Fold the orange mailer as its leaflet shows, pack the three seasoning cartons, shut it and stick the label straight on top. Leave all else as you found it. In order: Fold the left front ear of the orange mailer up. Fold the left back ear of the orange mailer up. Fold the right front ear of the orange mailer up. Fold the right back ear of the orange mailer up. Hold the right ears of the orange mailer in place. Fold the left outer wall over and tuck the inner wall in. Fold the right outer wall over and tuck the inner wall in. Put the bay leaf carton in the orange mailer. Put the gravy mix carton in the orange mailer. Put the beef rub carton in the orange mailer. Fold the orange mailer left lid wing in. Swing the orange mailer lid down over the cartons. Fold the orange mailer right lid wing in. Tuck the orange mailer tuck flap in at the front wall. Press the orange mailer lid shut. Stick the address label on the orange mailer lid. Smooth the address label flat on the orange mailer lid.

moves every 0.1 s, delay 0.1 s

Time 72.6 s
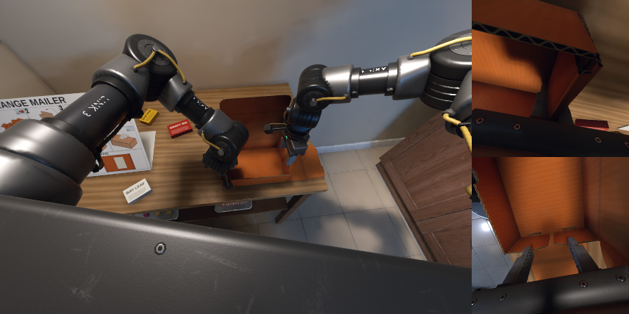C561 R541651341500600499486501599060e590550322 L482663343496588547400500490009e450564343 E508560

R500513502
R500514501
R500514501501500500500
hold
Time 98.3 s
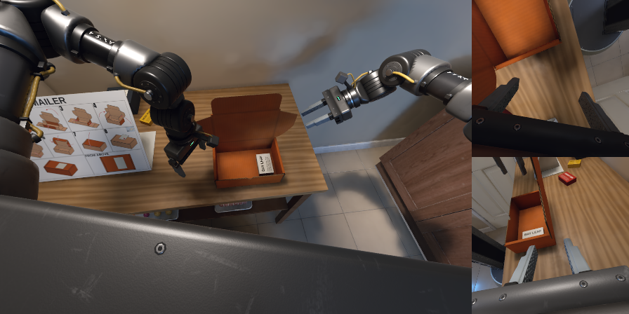C561 R555627363420559491490502600046e617563307 L459634326500600499450500414102e406538341 E508560

L459488540500514501503e453490479
L466493549500514501500e469494484
L474503553500515501500e484502492
L481514555500515500500e496508499
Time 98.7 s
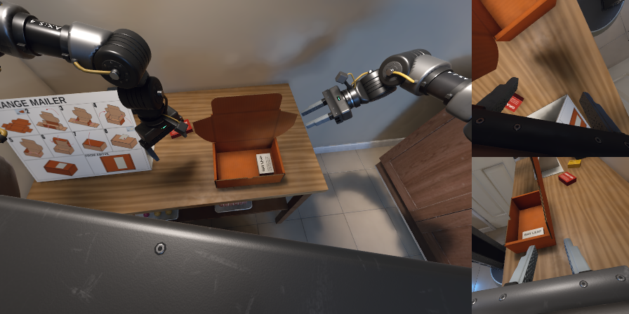C561 R555627363420559491490502600046e618563307 L441629342500600499432499426105e386535333 E508560

R500500500 L488525553500514500503e507515506
L493534551500514500500e516520511
L497537550501514500500e524522514
L499539549501513500500e528524515
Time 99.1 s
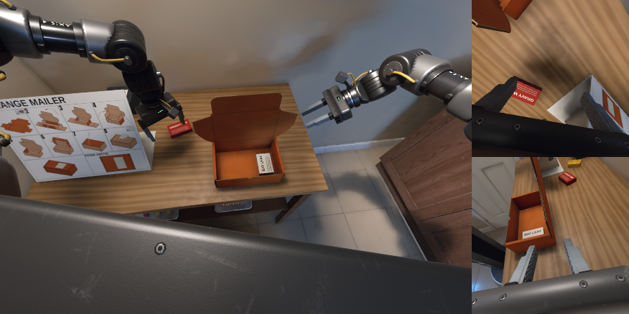C561 R555627362420559491490502600046e617563307 L436637359500600498421499438108e389539335 E508560

L499539549501513500500e533525515
L499539550501513500500
L500531540501511500500
L501517522
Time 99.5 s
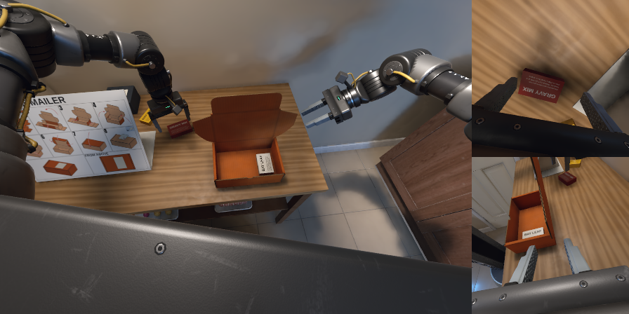C561 R554627362420559491490502600046e617563307 L435651378500600498412499453108e401548340 E508560

L502506507501503500500
hold
L501500499
hold
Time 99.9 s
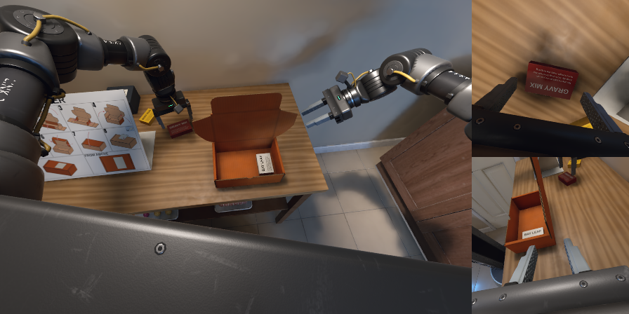C561 R555627363420559491490502600046e617562307 L435655384500600499409500458108e406552342 E508560

hold
L501500500
L501500500
hold
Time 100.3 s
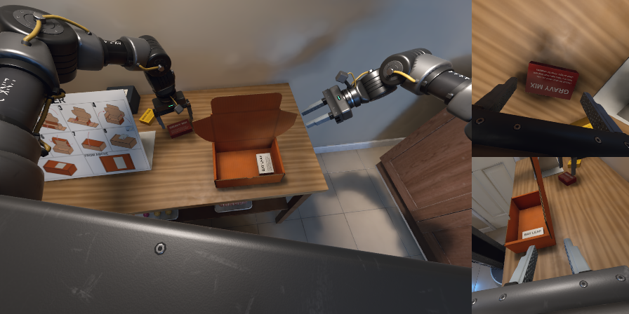C561 R554627362420559491490502600046e617562307 L435656383500600499409500458108e406552341 E508560

hold
hold
L500511500
L499523499
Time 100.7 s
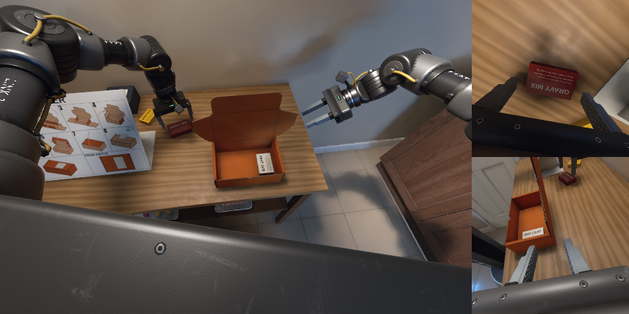C561 R554627362420559491490502600046e617562307 L436656384500600499409500458108e406552342 E508560

L498531499
L498529500
L499519500
hold
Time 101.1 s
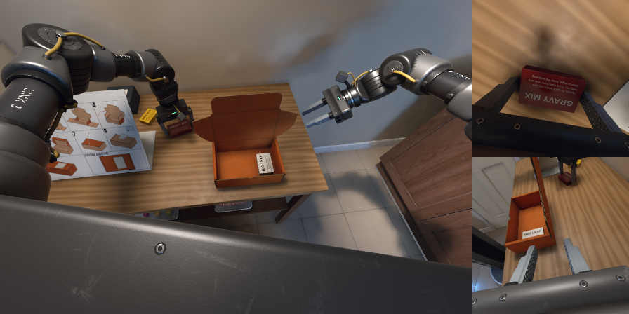C561 R555627362420559491490502600046e617562307 L435667383500600499409500458108e409560342 E508560

L500501500501499500500
L500499500501499500497
L501500500
hold
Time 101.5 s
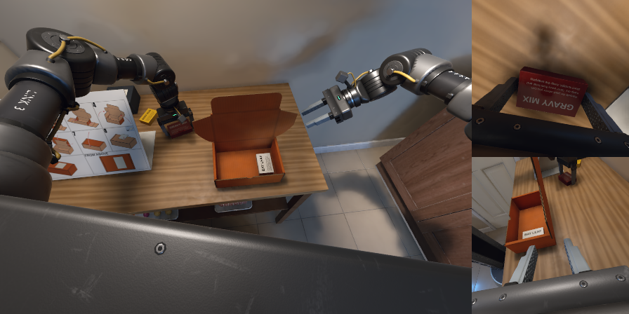C561 R555627363420559491490502600046e617562307 L435667383500600500410500457104e408561342 E508560

L501500500500500500497
hold
L500499500500500500497
hold
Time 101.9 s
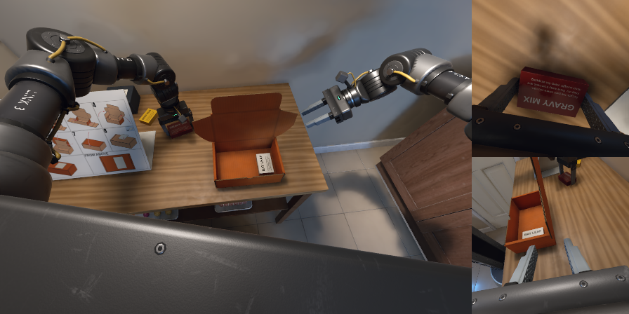C561 R555627362420559491490502600046e617562307 L435667383500600500410500457098e408561342 E508560

L499500500500500500497
hold
L500500500500500500497
hold
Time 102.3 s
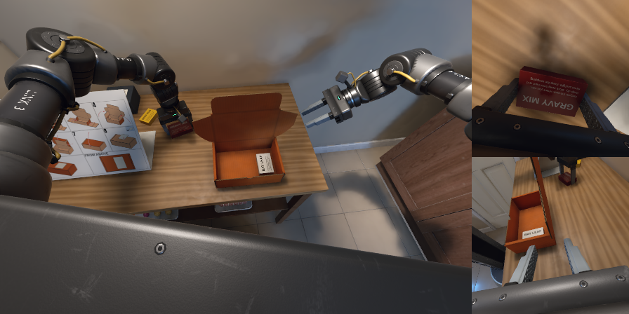C561 R555627362420559491490502600046e617562307 L435667384500600500410500457094e408561342 E508560

L500500500500500500497
hold
L500500499500500500497
L500496499
L500478497500496500500
L501458493500492500497
L502450478500487500500
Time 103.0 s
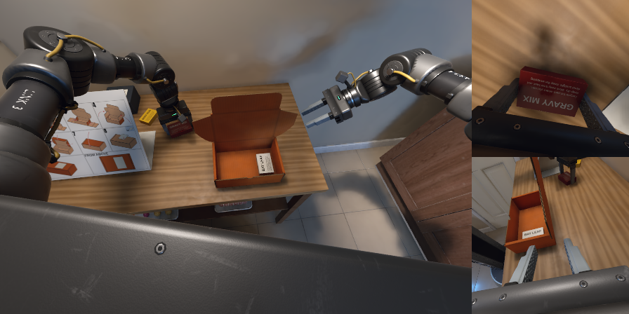C561 R555627362420559491490502600046e617562307 L435665383500600500410500456094e407559341 E508560

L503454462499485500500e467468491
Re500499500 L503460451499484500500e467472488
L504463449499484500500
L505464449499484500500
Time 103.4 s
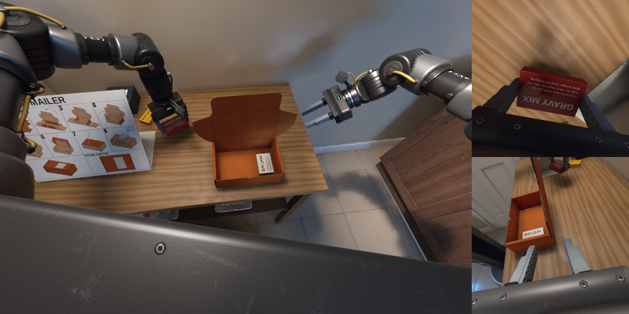C561 R555627362420559491490502600046e617563307 L436646369500600500421500439094e393545337 E508560

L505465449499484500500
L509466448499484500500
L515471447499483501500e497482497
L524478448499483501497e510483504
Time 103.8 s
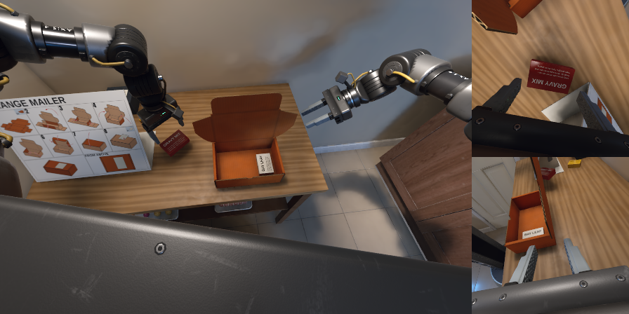C561 R555627362420559491490502600046e617563307 L438635353500600500434500425092e386540333 E508560

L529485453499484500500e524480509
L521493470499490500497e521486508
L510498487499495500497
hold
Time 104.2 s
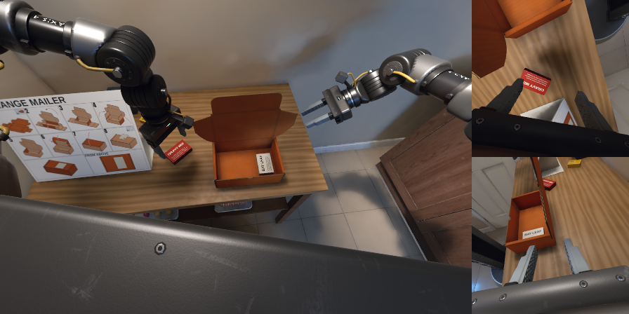C561 R554627363420559491490502600046e617563307 L447628336500600501449500414088e392533335 E508560

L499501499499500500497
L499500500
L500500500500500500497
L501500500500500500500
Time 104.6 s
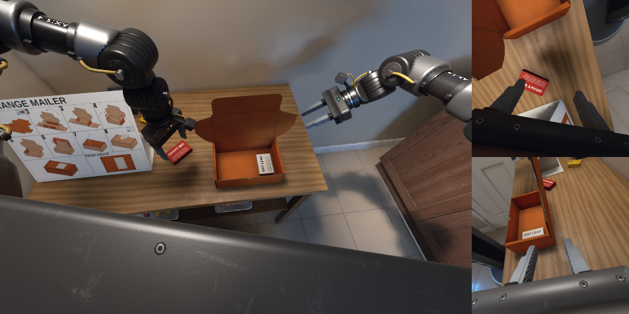C561 R555628362420559491490502600046e618563307 L447629335500600500450500413082e393534336 E508560

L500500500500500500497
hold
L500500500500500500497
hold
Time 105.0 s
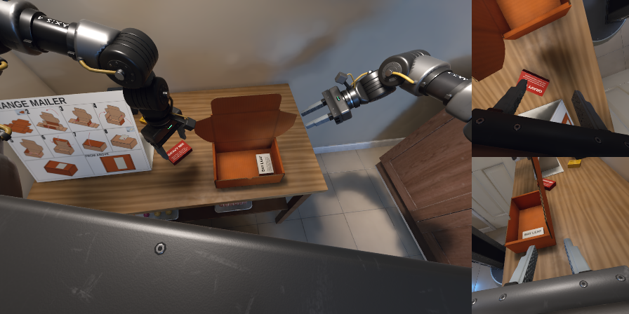C561 R554628362420559491490502600046e617563307 L447629336500600500450500413076e393534336 E508560

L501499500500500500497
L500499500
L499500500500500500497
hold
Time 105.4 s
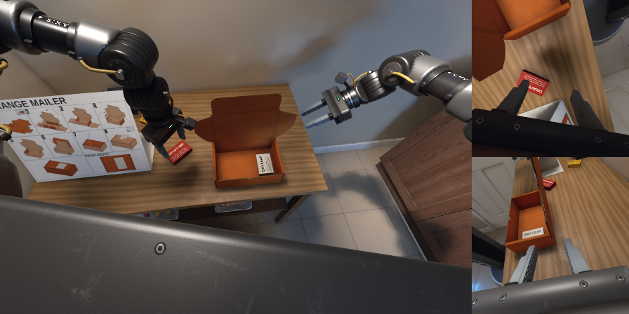C561 R554628362420559491490502600046e617563307 L447628336500600500450500413070e393534336 E508560

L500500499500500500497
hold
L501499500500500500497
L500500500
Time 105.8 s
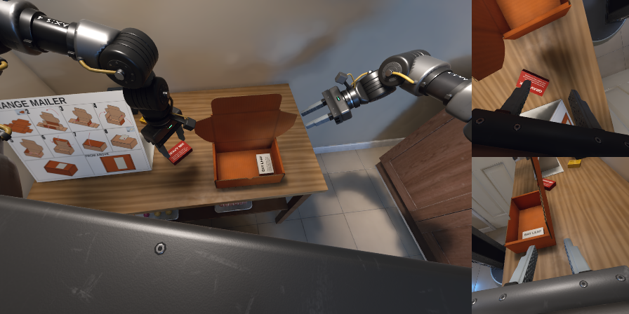C561 R555628362420559491490502600046e617563307 L447628335500600500450500413061e393534336 E508560

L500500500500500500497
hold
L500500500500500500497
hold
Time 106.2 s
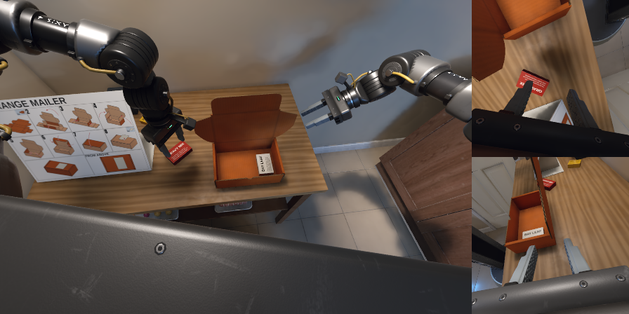C561 R555628362420559491490502600046e617563307 L447629335500600500450499413058e393534336 E508560

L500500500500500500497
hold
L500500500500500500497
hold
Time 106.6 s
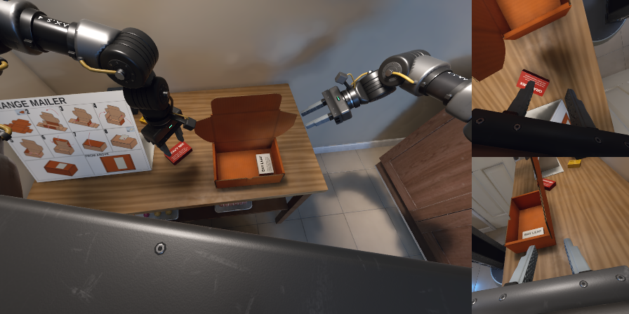C561 R555628362420559491490502600046e617563307 L447629336500600500450499413053e393534336 E508560

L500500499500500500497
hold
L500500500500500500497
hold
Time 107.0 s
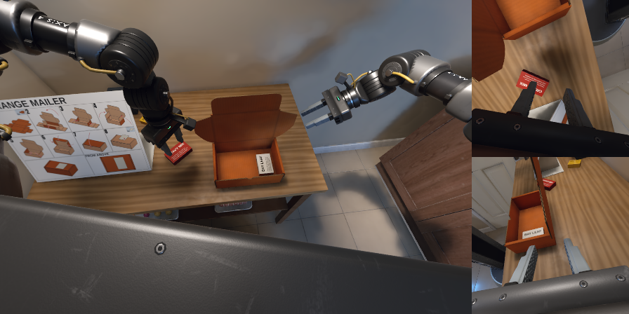C561 R555628362420559491490502600046e617563307 L447629335500600500450499413047e393534336 E508560

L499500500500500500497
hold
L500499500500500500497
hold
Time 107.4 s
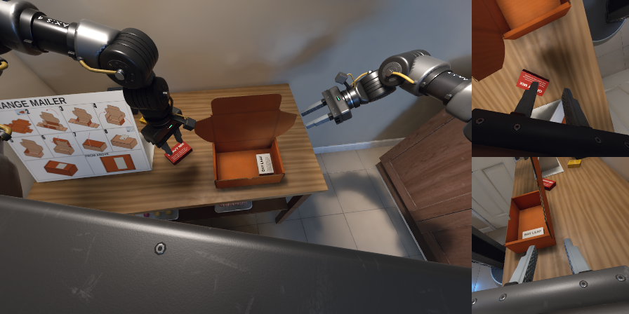C561 R555628362420559491490502600046e617563307 L447629335500600499450499413041e393534336 E508560

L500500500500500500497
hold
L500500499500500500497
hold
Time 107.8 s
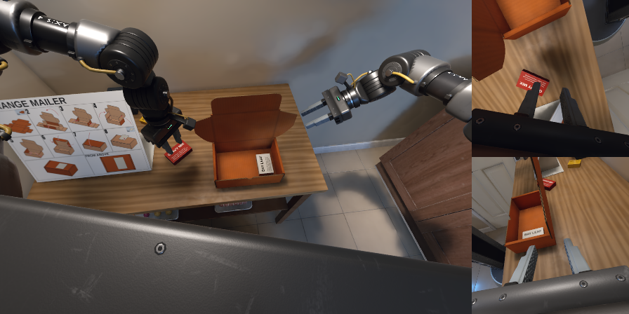C561 R554628362420559491490502600046e617563307 L447629336500600499450499413035e393534336 E508560

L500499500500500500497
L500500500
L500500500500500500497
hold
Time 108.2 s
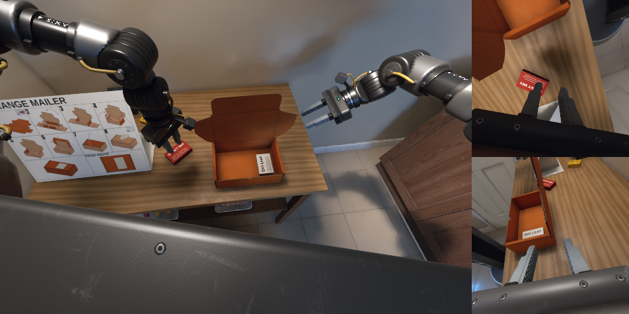C561 R555628362420559491490502600046e617563307 L447628335500600499450499413025e393534336 E508560

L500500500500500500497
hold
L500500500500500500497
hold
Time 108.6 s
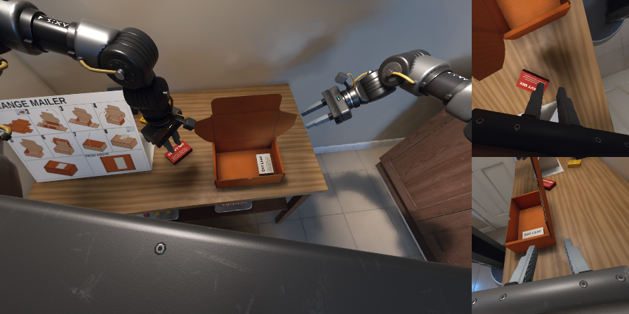C561 R555628362420559491490502600046e617563307 L447629336500600499450499413023e393534336 E508560

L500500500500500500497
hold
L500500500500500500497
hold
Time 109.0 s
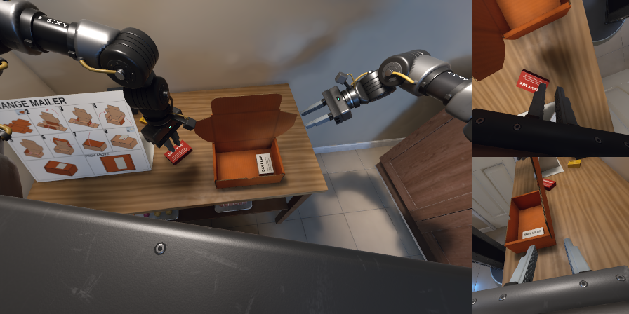C561 R555628362420559491490502600046e617563307 L447629336500600499450499413017e393534336 E508560

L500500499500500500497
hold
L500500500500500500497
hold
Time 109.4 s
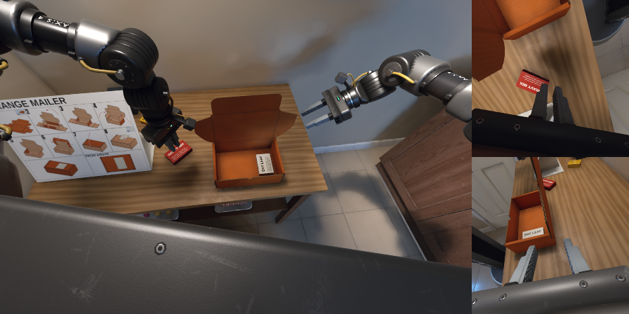C561 R555628362420559491490502600046e617563307 L447629335500600499450499413011e393534336 E508560

L500499500500500500497
L498505504500501500540
L494518512500504500540
L489530519500507500540
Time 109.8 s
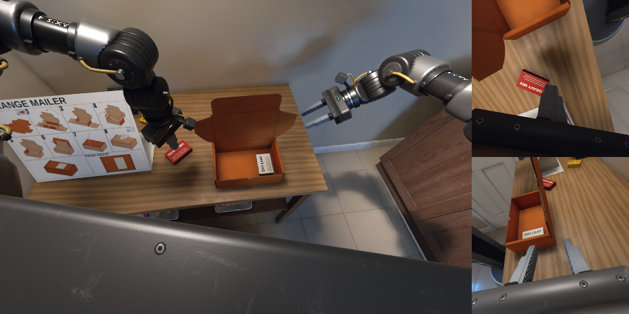C561 R555628362420559491490502600046e617563307 L447629336500600499450499414001e393534336 E508560

L487536523501509500540
L487536524501509500540
L488536524501509500540
L488535524501508500540e500520501
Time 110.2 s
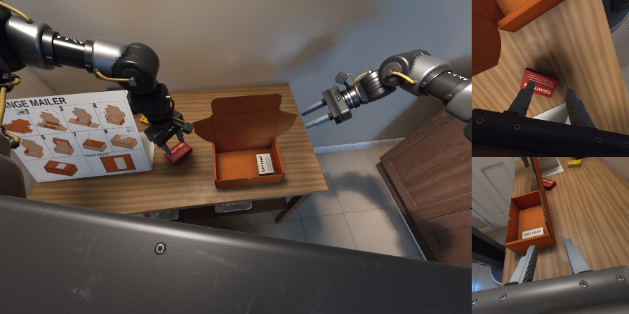C561 R555628362420559491490502600046e617563307 L443641344500600500441499419059e391543336 E508560

L488535524501508499537e502518501
L490529520500507499500e501515500
L494517512
L498506504501502500500
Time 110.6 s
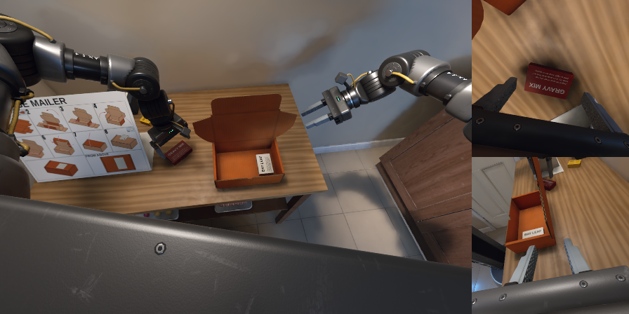C561 R555628362420559491490502600046e617563307 L438655353500600499433500426110e391551336 E508560

L500500500
hold
hold
hold
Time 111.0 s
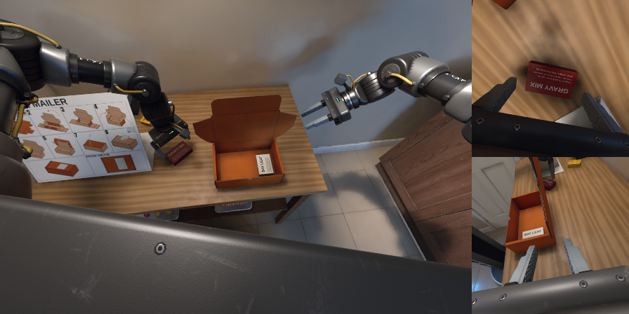C561 R555629363420559491490502600046e617563307 L438657354500600500432500427110e391553336 E508560

L500511499
L500523499
L499531498499499500500
L499529500
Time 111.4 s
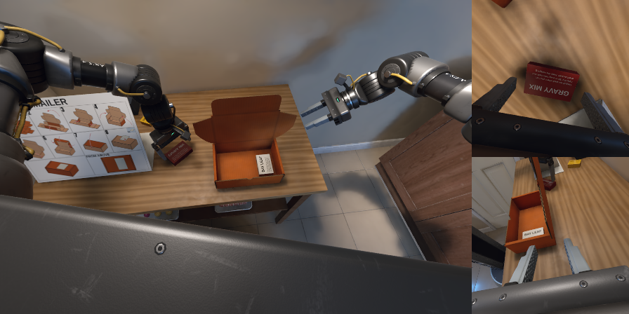C561 R555629363420559491490502600046e617563307 L438661353500600500432500427110e392555336 E508560

L499520500
hold
hold
L501499499501500500496
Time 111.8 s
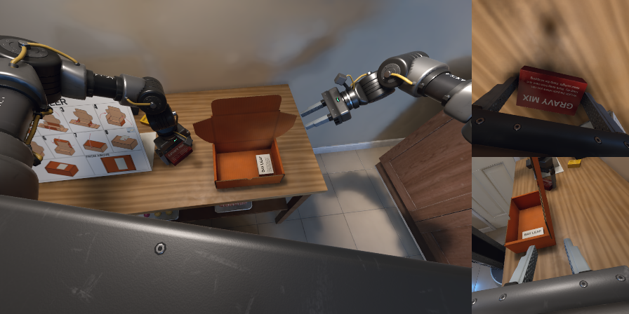C561 R555629362420559491490502600046e617563307 L438669353500600499432500426110e393561336 E508560

hold
L500500500500500500496
L500500500500500500496
L500500500500500500496
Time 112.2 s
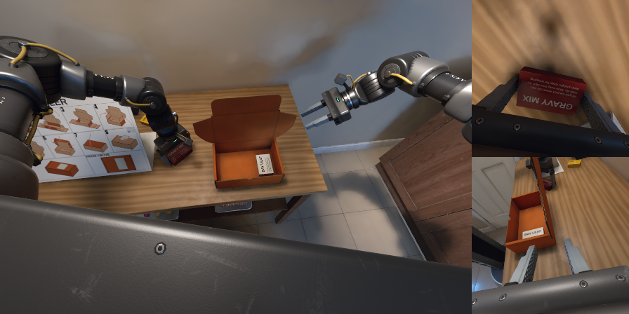C561 R555629362420559491490502600046e617563307 L438669353500600500432500426104e393561336 E508560

L500499500500500500496
L500499500500500500496
L500500500500500500496
L500500500500500500496
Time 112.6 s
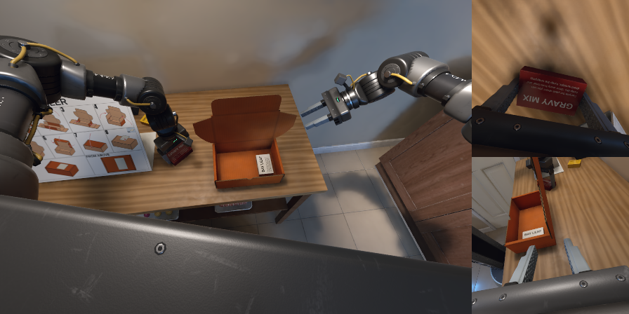C561 R555629362420559491490502600046e617563307 L438669353500600500432500426095e393561336 E508560

hold
L500497499500500500496
L499479496500497500500
L499460490500493500500e487472497
L496456474500489500500
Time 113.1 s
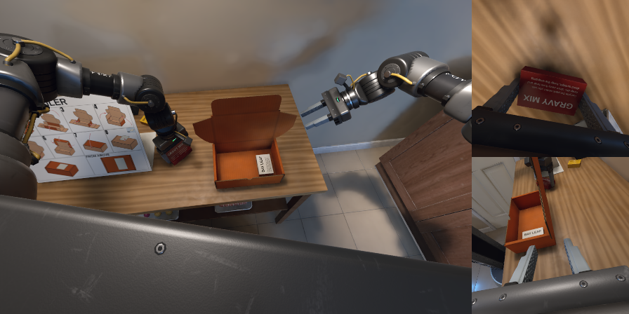C561 R555629362420559491490502600046e617563307 L438664352500600500434500425094e392560336 E508560

L495467455499488500500
L493476444499487500500
L496478443499487500500
L509480448499485500500e505492502
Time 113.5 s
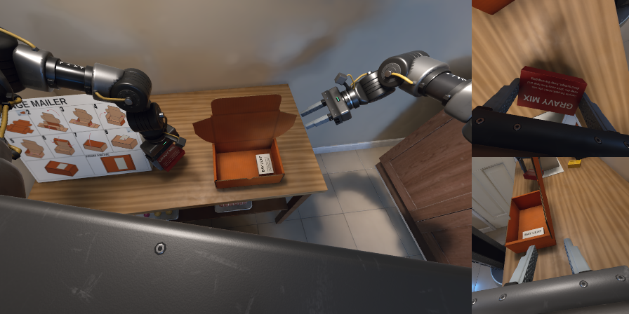C561 R555628363420559491490502600046e617563307 L436650334500600500449500414094e383551332 E508560

L526482458499483500500e528490515
L543487477499483501500
L555492495500484501500
L561497508500486500500
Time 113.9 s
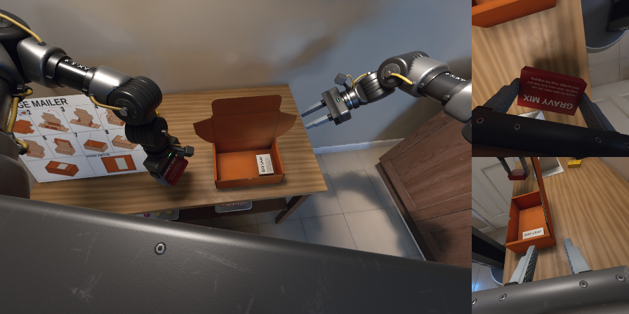C561 R555629363420559491490502600046e617563307 L446645323500600500466500406094e392548337 E508560

L561499512500487500500
L561499514500488499500
L561498514500488499500e558500510
L561498514500487500500e558498506
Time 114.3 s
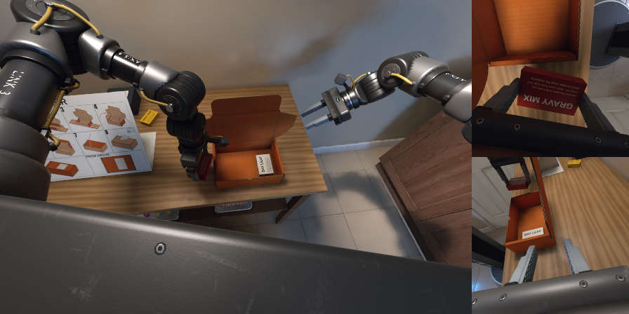C561 R555629362420559491490502600046e617563307 L472645328500600500484500401094e421549345 E508560

L561498514500487500500
L561498514500487500500
L560500514500488499500
L554510513501489499500
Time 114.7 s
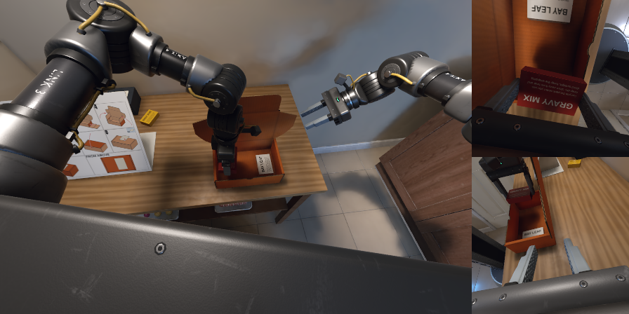C561 R554629362420559491490502600046e617563307 L492644333499600499500499400094e437549345 E508560

L545523512501491499500
L528540509501494500500e531529492
L513551508e520535492
L502551504e510535493
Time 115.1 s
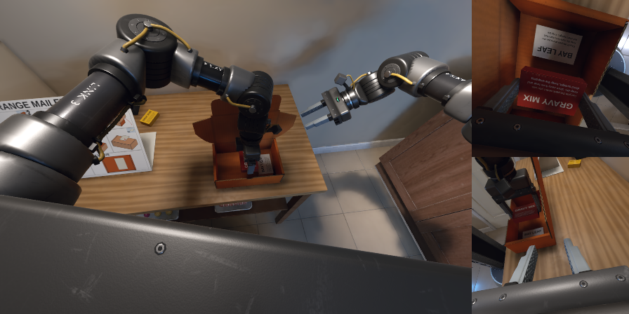C561 R554629363420559491490502600046e617563307 L507654337499600499510500401094e453556343 E508560

L498541502e502527495
L497523500
L498509500
hold
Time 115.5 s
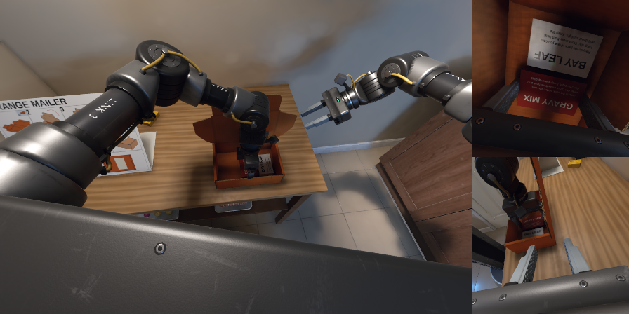C561 R554628362420559491490502600046e617563307 L508668338500600500510500401094e456566341 E508560

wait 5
L499500500
hold
hold
hold
L499501500500500500511
hold
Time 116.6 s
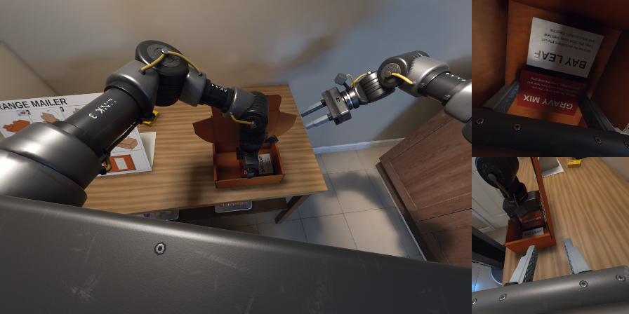C561 R555628362420559491490502600046e617563307 L507668338500600500510500401094e456566341 E508560

hold
L500500500
L500496499
L501477498500501501500
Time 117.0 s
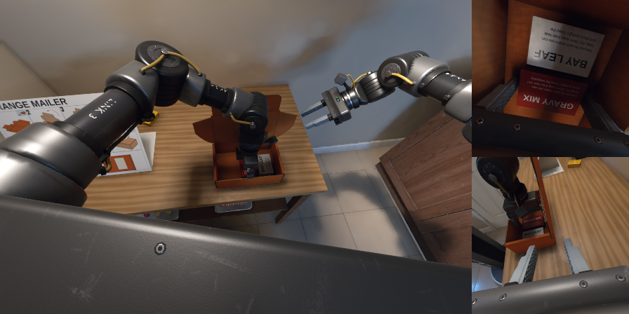C561 R555628362420559491490502600046e617563307 L507668338500600500510500401105e456566341 E508560

L500456497500502502500
L498442495500503503500
L493442493500504504500e499454504
L478453491501504504500e491450504
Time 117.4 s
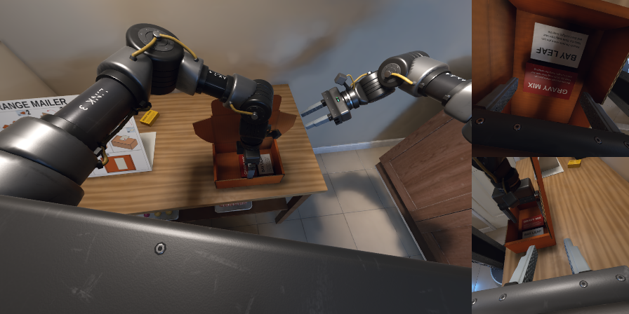C561 R555628362420559491490502600046e617563307 L507654337498600500508500400105e455557342 E508560

L460464490501505504500e478457504
L446476489500504504500e465469505
L441480490499504504497
L441483490500504504497
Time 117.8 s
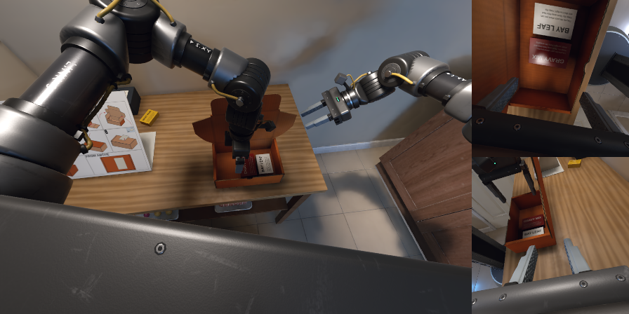C561 R554628362420559491490502600046e617563307 L494639333493600502502502400105e447541344 E508560

L441483489500505505500e461472500
L442483489500505505500e466469496
L442483490500504505500e462472495
L441484495500504505500e455481494
